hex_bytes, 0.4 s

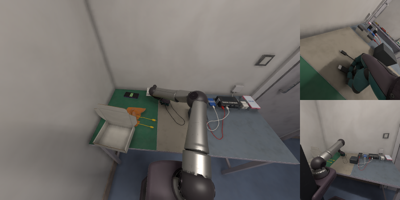R 142 732 625, 1 100 4, 99 -2 13, 0, tips 18 37 106, 19 52 108, 6 44 72, -10 40 64, -22 39 58. Base. Camera 728, 0 73 68, 100 0 0

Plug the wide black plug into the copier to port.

800800800800800800FFF7FF80E7F88057FA7F18018007F480080C7F880A80D7F8800800800
